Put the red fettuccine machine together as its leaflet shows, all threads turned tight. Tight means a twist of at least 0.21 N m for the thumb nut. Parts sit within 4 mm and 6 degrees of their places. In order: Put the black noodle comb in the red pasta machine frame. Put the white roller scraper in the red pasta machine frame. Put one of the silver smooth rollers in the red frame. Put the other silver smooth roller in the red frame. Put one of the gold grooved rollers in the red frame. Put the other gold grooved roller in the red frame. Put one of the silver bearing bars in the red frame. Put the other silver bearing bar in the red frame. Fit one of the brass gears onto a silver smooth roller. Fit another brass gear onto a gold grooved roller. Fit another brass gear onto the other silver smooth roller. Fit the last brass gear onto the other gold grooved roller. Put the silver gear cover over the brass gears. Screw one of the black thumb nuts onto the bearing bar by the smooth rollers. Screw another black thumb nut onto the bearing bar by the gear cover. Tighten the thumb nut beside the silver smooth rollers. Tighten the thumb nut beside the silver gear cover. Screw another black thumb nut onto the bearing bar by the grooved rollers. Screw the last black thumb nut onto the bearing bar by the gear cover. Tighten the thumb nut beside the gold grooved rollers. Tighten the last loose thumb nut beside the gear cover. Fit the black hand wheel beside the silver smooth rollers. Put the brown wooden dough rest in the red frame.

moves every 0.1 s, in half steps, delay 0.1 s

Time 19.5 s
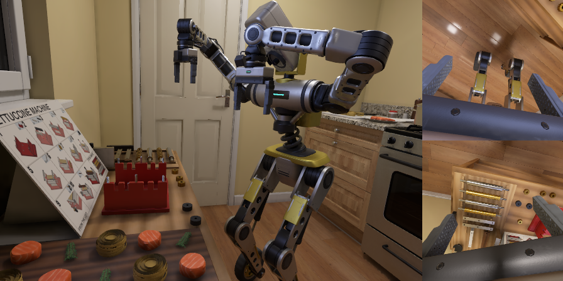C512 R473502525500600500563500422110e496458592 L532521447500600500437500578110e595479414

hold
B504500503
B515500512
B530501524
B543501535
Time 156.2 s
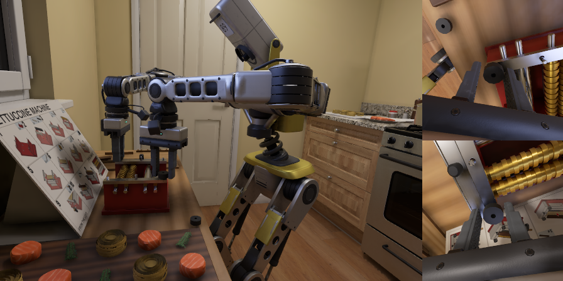C512 R432562441499600500528500404034e445502512 L473562407501600500400501509034e538501378

R500502500501384502500 L500500500500384500500
R500502500501386502500e500502500 L500500500498384501500
R500500500502386499500 L500500500498384501500
R500498500502384499500 L500500500500384500500
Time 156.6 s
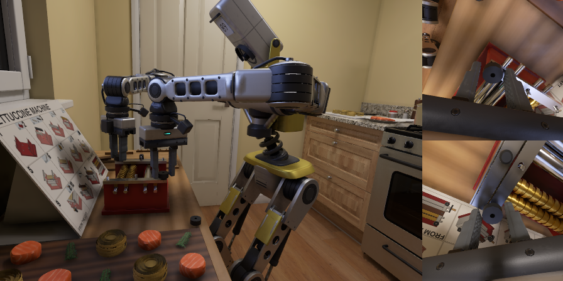C512 R432562440499600499586500449034e445503512 L473562407500600500421500438034e538501378

R500500500500384500500e500500500 L500500500500386500500
R500500500498384501500 L500500500500386500500
R500500500501386502500 L500500500500384500500
R500500500501386502500 L500500500500384500500e501486502
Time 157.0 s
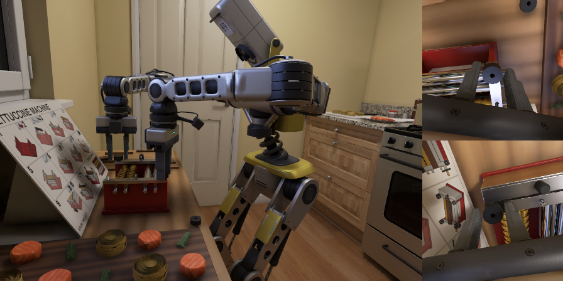C512 R432562440500600499595500532034e445503512 L473562408500600500495500400034e538500378

R502500499500384500500 L500500500500384500500
R501500502500384500500e500498503 L500498500500386500500
R500502500500384500500 L500500500500386500500
R500500500500384500500 L500500500500384500500
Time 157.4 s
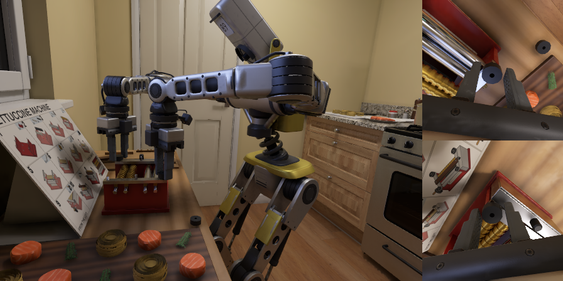C512 R432562441500600500538500593034e445504512 L473562407500600500573500431034e538498378

R500500500500386500500 L500500500500384500500
R498500501501386502500e500500500 L500500500500384500500
R500500500501384502500 L500500500500384500500
R502500499500400500466 L500500500500402500466
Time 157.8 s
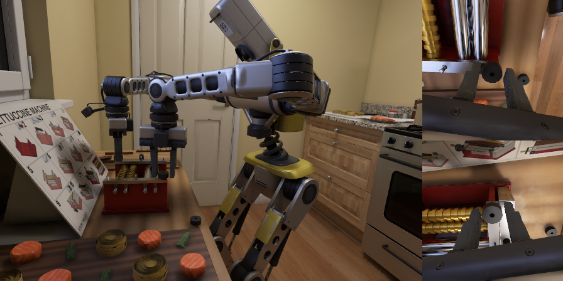C512 R432562441500600500455500589034e445505512 L473562407500600500599500510034e538497378

R500500500500482500500e500500500 L500500500500482500500
R499500498500570500500 L500500500500570500500
R499500498498612501500e500494497 L501500502502612499500
R499500498498622501500 L501500502499622498500
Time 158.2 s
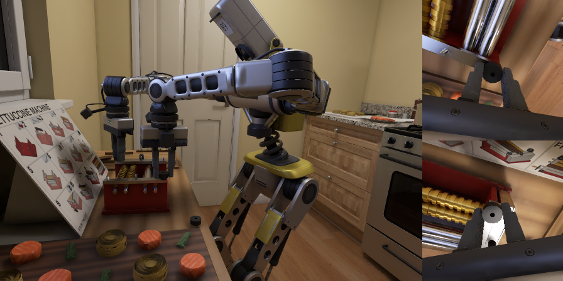C512 R432562441500600500441500580027e445506511 L473562407499600500596501526026e538496378

R498500501497622500500 L501500502500622500500e500502500
R498500501499622498500 L501500502500622500500
R498500501500622500500e501490502 L503500500500622500500
R498500501500622500500 L503500500499622498500
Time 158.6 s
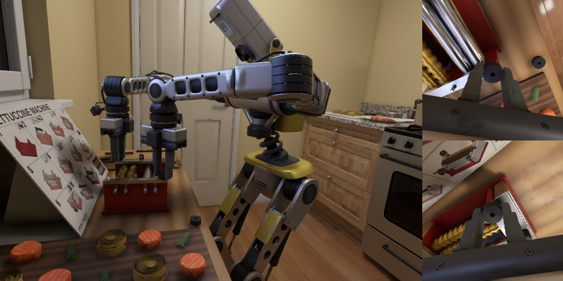C512 R432562440500600500526500597027e445505511 L472562407500600500581500441026e538498378

R498500501500620500500 L503498500499622498500
R498500501500620500500 L503498500499622498500
R500500503500622500500e500492500 L503498500500620500500
R500498503500622500500 L503498500500620500500
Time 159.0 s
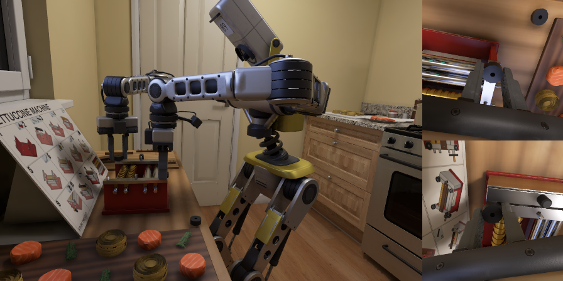C512 R432562440500600500592500540027e445504511 L472562408500600500504500400026e538500378

R500498503500620500500 L502498499499622498500
R500498503500620500500e501494504 L502498499499622498500
R501498502500620500500 L502498499500620500500
R501498502500620500500 L502498499500620500500e500500500
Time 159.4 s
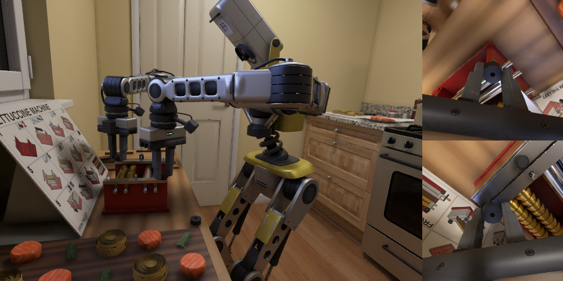C512 R432562440500600500588500453027e445503511 L472562408500600500424500435026e538501378

R501498502500622500500 L502498499500620500500
R501498502499622498500e500492500 L502498499500620500500
R501498502499620498500 L502498499500620500500
R501498502500620500500 L502498499500622500500
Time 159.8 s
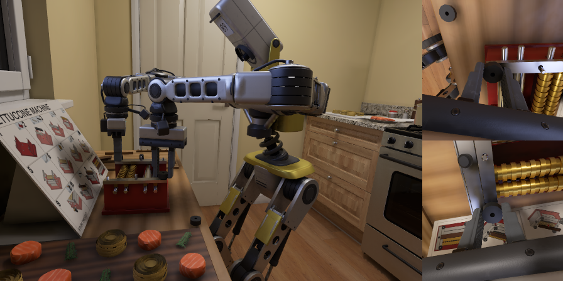C512 R432562440500600500518500402027e445502511 L473562408500600500402500518026e538502377

R501498502500622500500e501490502 L502498499500622500500
R500498500500622500500 L502498499500622500500
R500498500498622501500 L502498499500624500500
R500498500498614501500e501492502 L502498499500616500500e497498500
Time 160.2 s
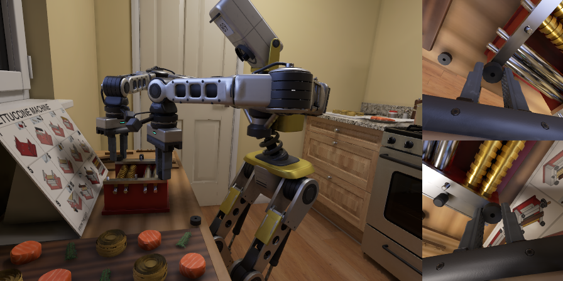C512 R432562440500600500435500424026e446501511 L473562408500600500452500588028e538504377

R500498500500574500500 L502500499500572500500
R500498500500530500500 L500500500500528500500
hold
hold
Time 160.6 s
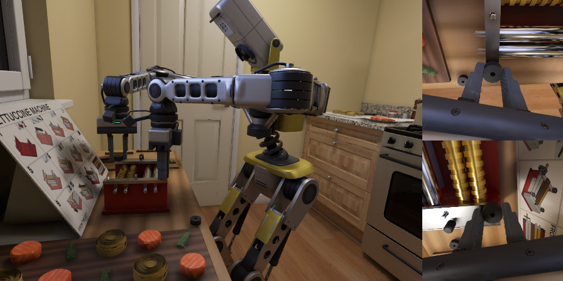C512 R432562440500600500405500468027e446500511 L473562408500600500504500600025e538504377

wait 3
R501498502 L500502500
hold
hold
R500498500500528500500 L500502500500528500500
R500498500500552500500 L500502500500552500500
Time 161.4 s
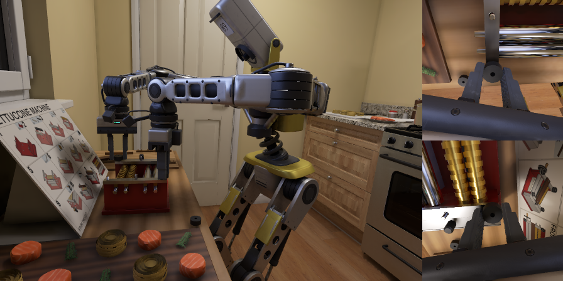C512 R432562441500600500404500470027e446500511 L473562408501600500507500600025e538504377

R500498500500540500500 L500502500500542500500
R500498500500516500500
hold
hold
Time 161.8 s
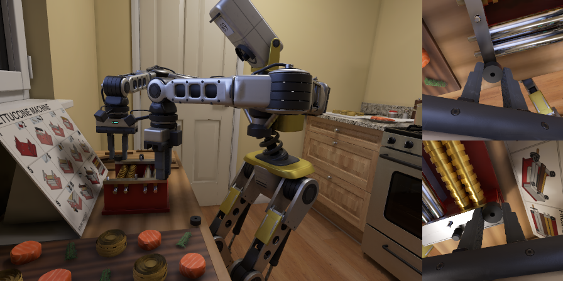C512 R432562441500600500400500493027e446500511 L473562407501600500528500596026e538504377

R500498500500454500510 L500502500500458500510
R500498500500410500507e500500503 L502502499500412500508
R500500500500392500500 L500500500500394500500
R500502500500390500500 L500498500498392501500
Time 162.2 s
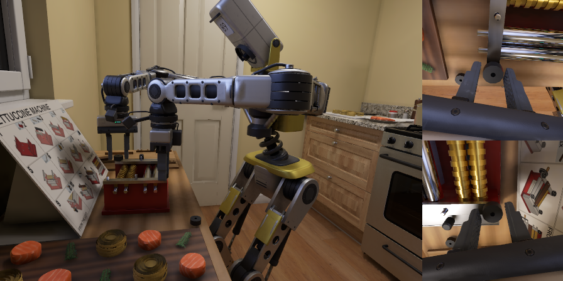C512 R432562441500600500412500453034e446500511 L473562407501600500487500599034e538504377

R501502502500390500500e498504501 L500500500498392501500e498492501
R501500502500390500500 L500500500500392500500
R500498500500390500500 L500498500500392500500
R500502500501390502500 L500500500500392500500
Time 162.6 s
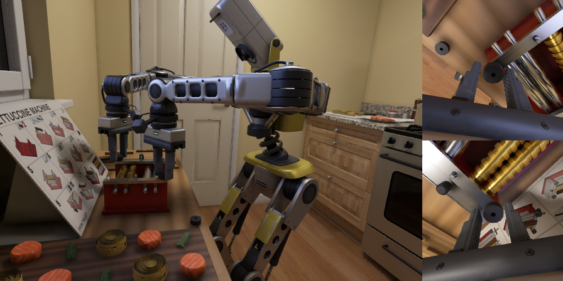C512 R432562441500600499475499403034e445501512 L473562407500600500419500559034e538503377

R499500498501392502500e501502494 L500500500500392500500
R502500499500406500466 L500500500500406500466
R502500499500486500500 L500500500500486500500e498496501
R501500502500570500500 L500500500500572500500
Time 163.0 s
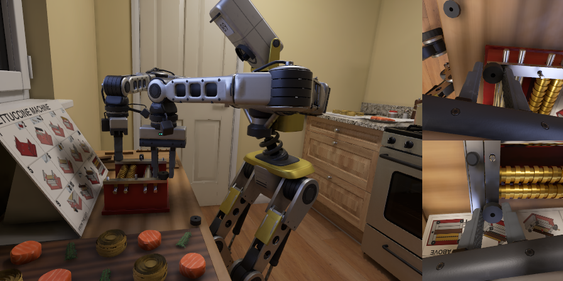C512 R432562440500600499542499409027e445502512 L473562407500600500400500495027e538503378

R498500501500614500500e502490499 L501500502500612500500
R498500501499622498500 L503500500500620500500
R498500501499622498500 L503500500502624499500
R498500501499622498500e500496500 L502500499502624499500
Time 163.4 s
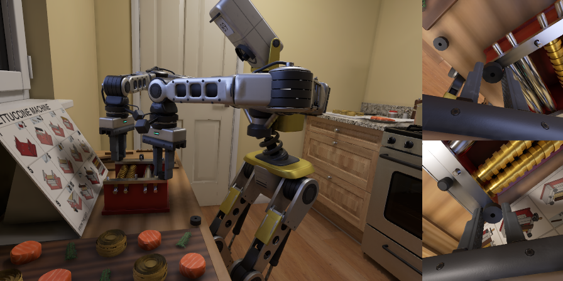C512 R432562440500600500465499406028e445501511 L473562408500600500427500568027e538503377

R500500503500624500500 L502500499500622500500
R501500502500616500500e501490502 L502500499498614501500e500498500
R501500502500574500500 L500500500500572500500
L500500500500528500500
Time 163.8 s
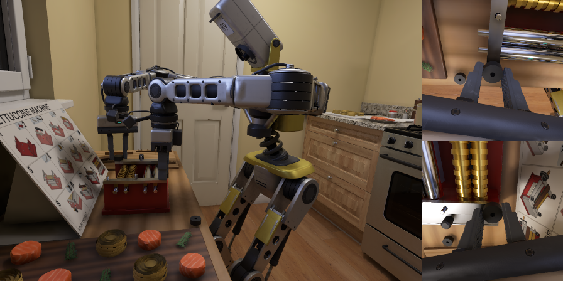C512 R432562440500600500407500463028e446500511 L473562408500600500502500600027e538504377

hold
R501500502500502500500
hold
R501500502500506500500 L500500500500504500500
R501500502500528500500 L500500500500526500500
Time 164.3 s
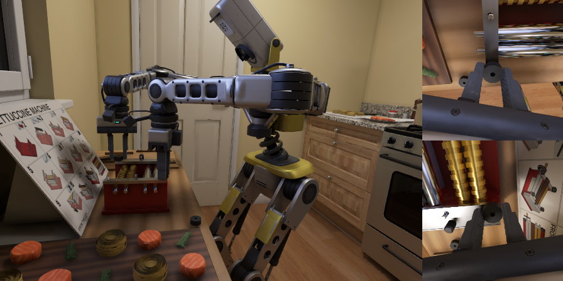C512 R432562440500600500405500468027e446499511 L473562408500600500507500600025e538504377

R501500502500548500500 L500500500500546500500
R500500500500538500500 L500500500500538500500
hold
hold
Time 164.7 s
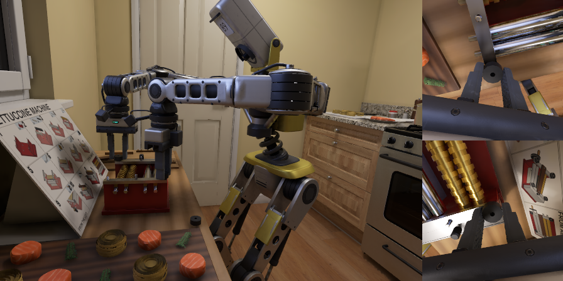C512 R432562441499600500400499491027e446499511 L473562407500600500529500596026e538504377

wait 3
R502502499
hold
hold
R502502499500500500510 L500500500500502500510
R502502499500500500508 L500500500500502500509
hold
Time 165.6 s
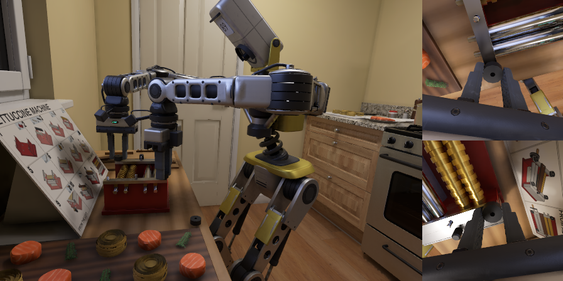C512 R432562441499600500400499493037e446499511 L473562407500600500530500595036e538504377

hold
R498488501 L500488500
R498468501 L500468500
R501458504500484500500 L508458497500484500500
